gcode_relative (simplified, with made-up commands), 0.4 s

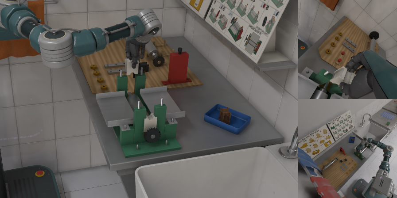R 456 -327 1054, -1 0 -100, 4 100 0, 25, tips 15 27 124, 20 67 125, 4 67 125, -12 62 121, -28 64 110. Base. Camera -32 -1655 1739, 34 79 -51, 93 -36 6

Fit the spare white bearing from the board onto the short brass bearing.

G91 G1 X0.4 Y0.5 Z-19.0 A0.0 B0.0 C0.0 S9.6
